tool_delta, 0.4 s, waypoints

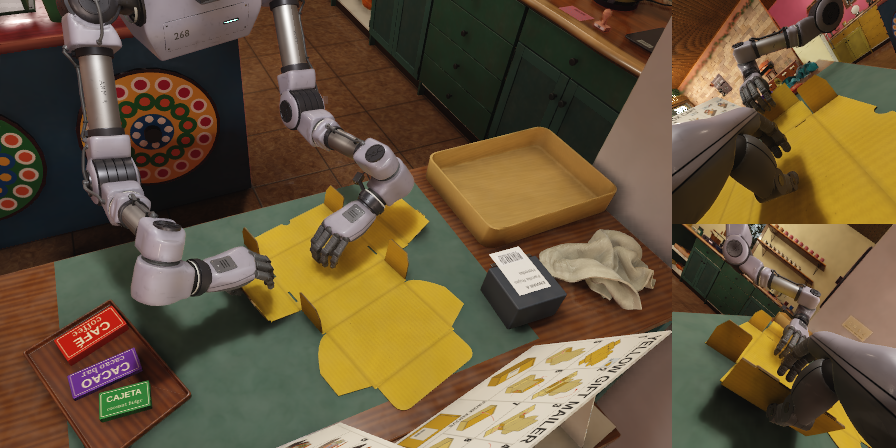R -132 819 624, 30 93 22, 74 -37 56, 39, tips 15 18 125, 23 72 125, 5 72 125, -13 73 122, -34 73 109. L 22 864 742, -29 93 -24, 72 37 59, 30, tips 16 -27 123, 23 -72 125, 5 -72 125, -13 -73 122, -34 -73 109. Base. Camera 888, 4 72 69, 100 -5 0

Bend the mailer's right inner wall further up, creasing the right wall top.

R501551479500500500495t500505500i500500501m500500500r500500500l500500500 L503503507500500500518t497518502i500500500m500500500r500500500l500500500 B500500500
